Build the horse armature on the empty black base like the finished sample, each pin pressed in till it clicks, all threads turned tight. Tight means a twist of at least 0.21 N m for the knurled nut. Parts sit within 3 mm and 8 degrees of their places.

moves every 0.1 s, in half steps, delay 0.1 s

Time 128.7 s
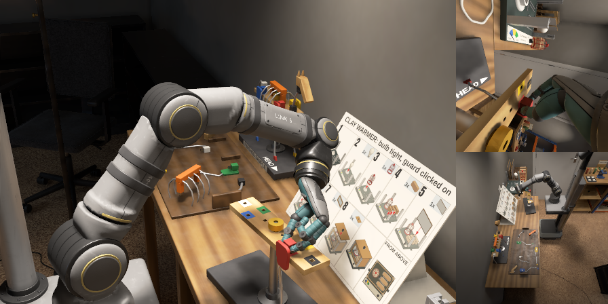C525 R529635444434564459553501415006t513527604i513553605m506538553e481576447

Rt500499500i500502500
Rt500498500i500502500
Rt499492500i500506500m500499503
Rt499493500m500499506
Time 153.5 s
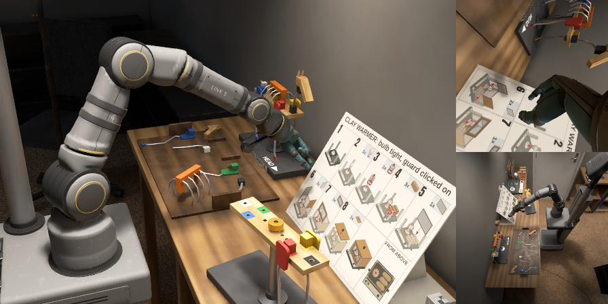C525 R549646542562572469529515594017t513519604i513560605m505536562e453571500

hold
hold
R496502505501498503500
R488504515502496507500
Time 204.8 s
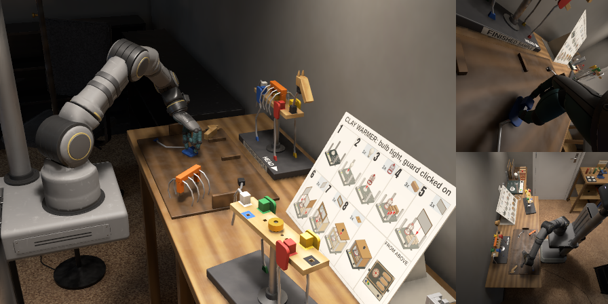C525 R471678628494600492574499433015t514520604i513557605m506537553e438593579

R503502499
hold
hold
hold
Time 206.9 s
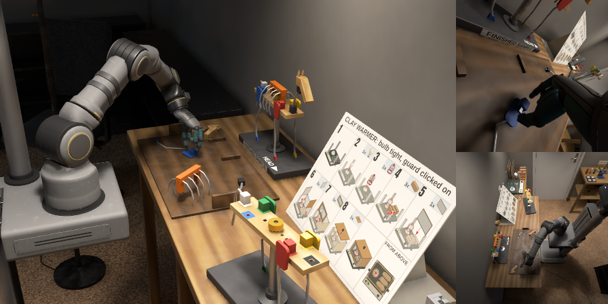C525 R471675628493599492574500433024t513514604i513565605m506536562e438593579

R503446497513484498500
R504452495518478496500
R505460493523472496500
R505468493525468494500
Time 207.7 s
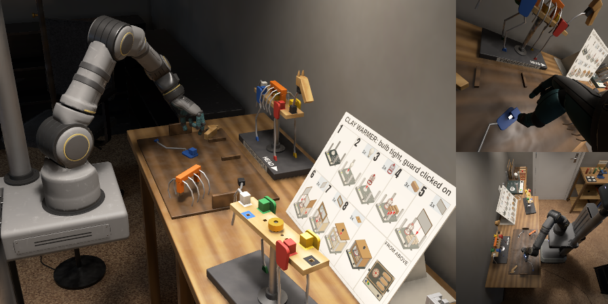C525 R473662627498599516591509460024t513514604i513565605m506536562e432575563

R506488494525462496500
R506490494525460496500
R506492496524460498500
R506494496524460498500
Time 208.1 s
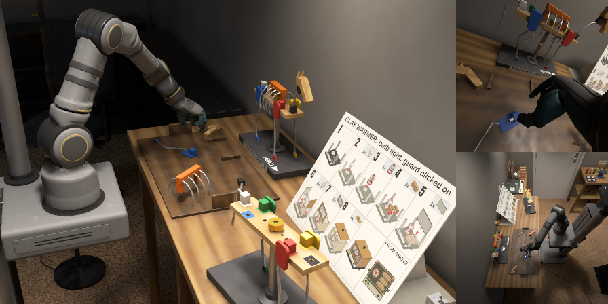C525 R473660627495595530598510484024t513514604i513565605m506536562e428569555

R506496496522460499500
R506496496522458499500
R504498495522458499500
R503500497523458500500
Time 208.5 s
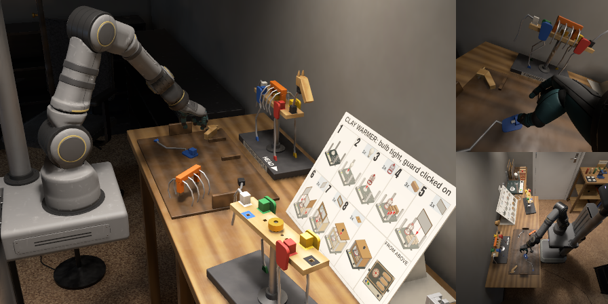C525 R474659627487591540599510510024t513514604i513565605m506536562e425567549

R501506496522458504500e497500501
R502510494521458506500
R500512494521460506500
R505512493524460504500
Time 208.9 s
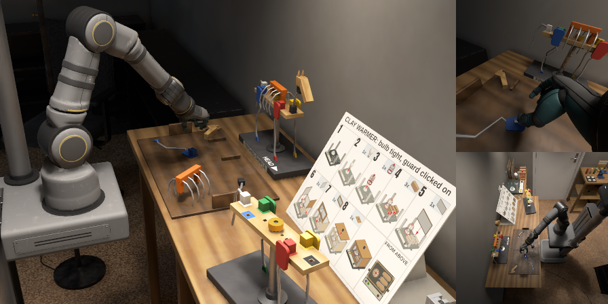C525 R474660626474585546593509536024t513514604i513565605m506536562e425566548

R504514495524460504500
R504516495523460506500e544522514
R504518495521462507500
R504522495519464507500
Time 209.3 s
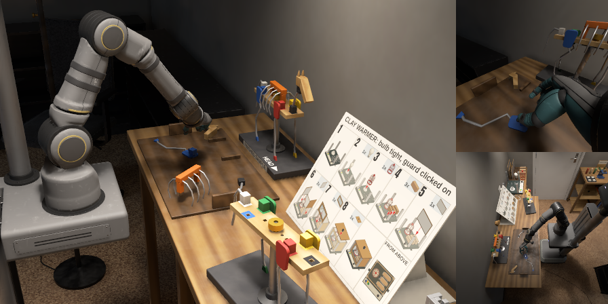C525 R474662626460577550581505558024t512514604i513565605m506536562e431569550

R504530495517470506500
R501536496515476505500
R501540496509484503500
R501538498506490502500
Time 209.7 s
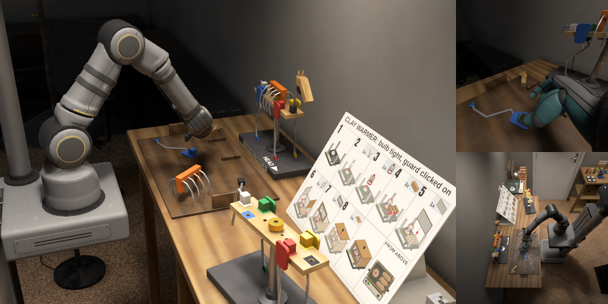C525 R474667625449571549570501572024t512514604i513565605m506536562e440575552

R501530498
R502522501
hold
hold
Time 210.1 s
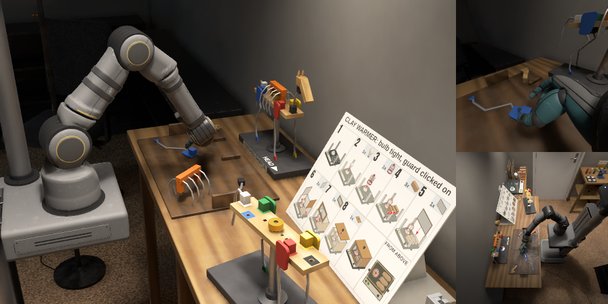C525 R474672625447569549568500574024t512514604i513565605m506536562e445579554

R501500498
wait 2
R501504498t500505500i500495500
R500508500t500504500i500496500
R500516500502502501500t500502500i500498500
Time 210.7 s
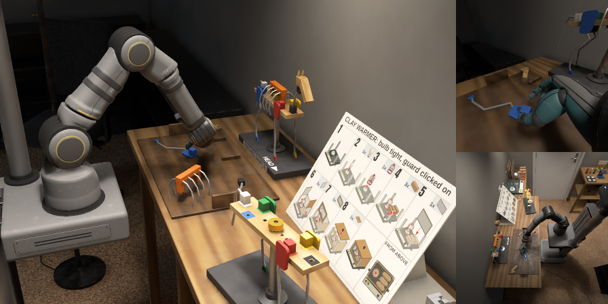C525 R474674625447570549568500574020t513517604i513561605m506536562e446580555

R500520500t500501500i500498500
R501524498t501506499i501493499m500500499
R501524498t500501500i500499500m500500501
R501518498t500506499i500494499m500501500
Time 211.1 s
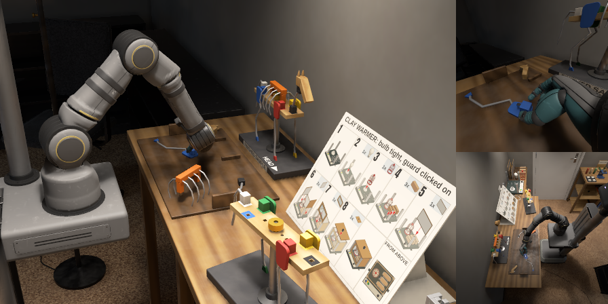C525 R474677625447569550568500573015t513520604i513557605m506536561e447581555

R500512500t499499500i499503500m500500501
hold
Rt500497501
hold
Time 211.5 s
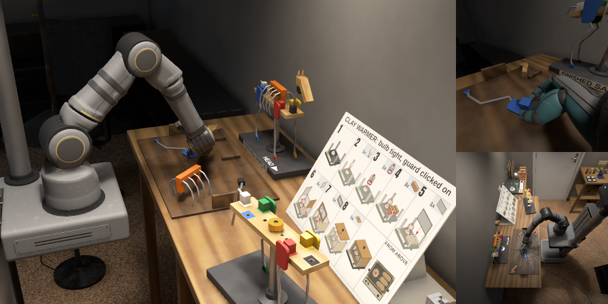C525 R474679626447569550568500573015t512520604i513559605m506536562e449583556

hold
Rt500506500i500496500
hold
Rt500506500
Rt500505500i500496500
Rt500504500i500496500
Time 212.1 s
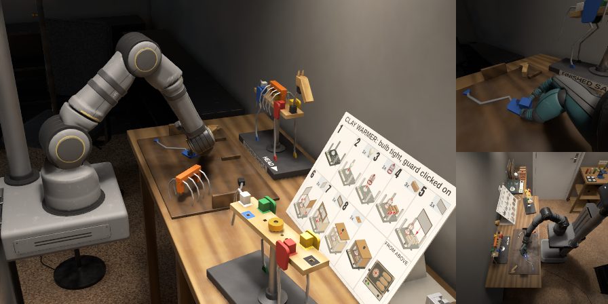C525 R474679626447569550568500573010t513524605i513557605m506536562e449583556

Rt500504500i500496500
Rt500504499
Rt501514495i502487496m500500498
Rt502523490i504478491m500500497
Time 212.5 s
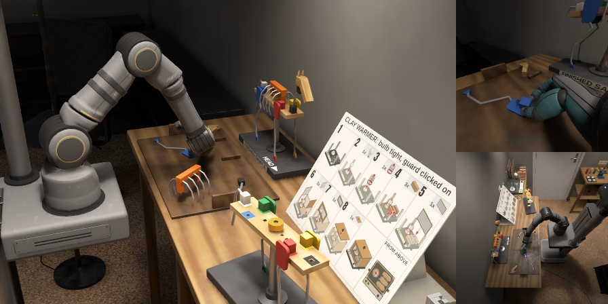C525 R474679626447569550568500573005t513528604i513554605m506536562e449583556

Rt503525489i505475489
Rt503525489i505474488m500500497
hold
Rm500500497
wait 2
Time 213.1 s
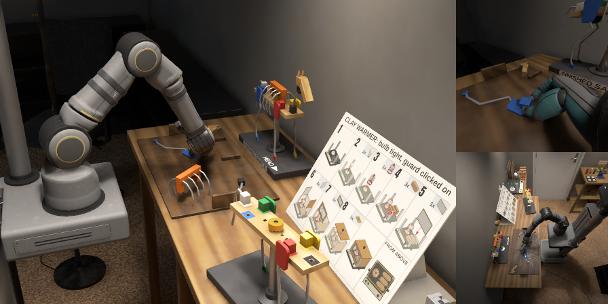C525 R474679626447569550568500573003t513529604i513553605m506536557e449583556

R501496498m500500497
R501488498
R501474498
R501458498499502497500
R498444493498504495500m500501499
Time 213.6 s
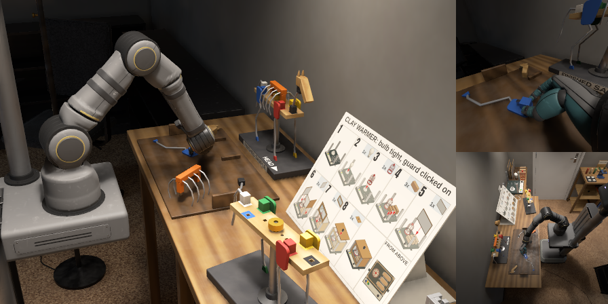C525 R474677625447569550568500573003t513529604i513553605m506536554e448582556

R495432490495508492500
R493428485490514488500
R492428480485520482500
R490434475480524478500
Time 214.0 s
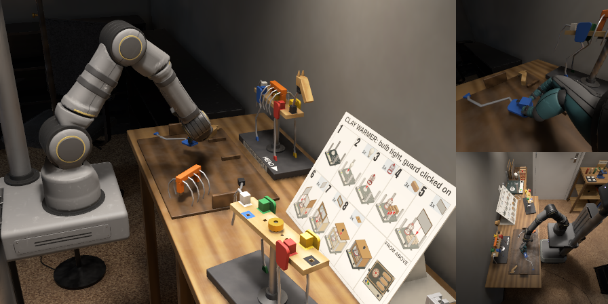C525 R473667624453573550571499570004t513529604i513553605m506537553e439574552

R487440470479528475500
R486444469478530473500
R486446469478530473500
R487446472476530472500
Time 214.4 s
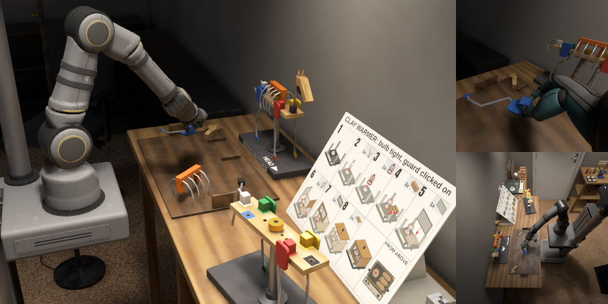C525 R472655619475586546583494556004t513529604i513553605m506537553e419564542

R487446472478528473500
R487446472478528473500e419492464
R486448469478530473500e421498471
R488450468475532474500e430502477
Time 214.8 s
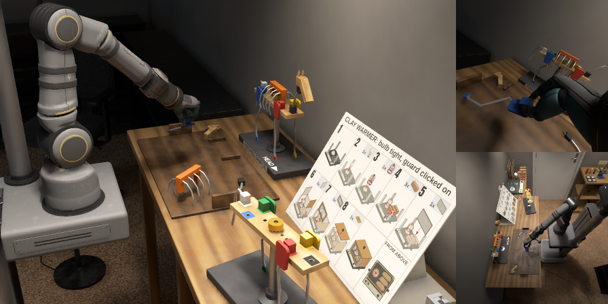C525 R470646614497593536590487542004t513529604i513553605m506537553e404562535

R488450468475530474500
R492450463474530478500
R497450456473532480500
R500450447472534483500
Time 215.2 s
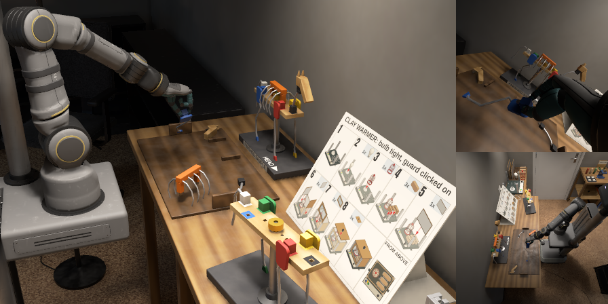C525 R468639608515596522593479529004t513529604i513553605m506537553e397563532

R502452441471534485500
R506452436471534487500
R509452433472534490500
R511452429471536492500
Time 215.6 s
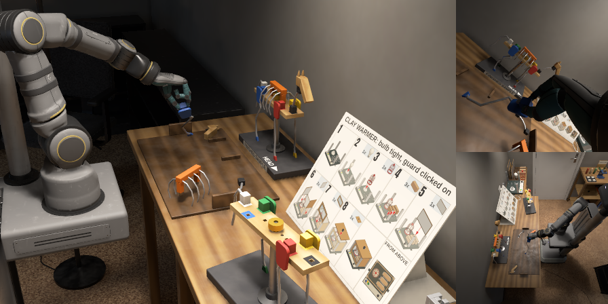C525 R468630598527596502595473514004t513529604i513553605m506537553e392564529

R512452426472536494500
R515452418473538499500
R517454411474538501500
R519452405476540506500
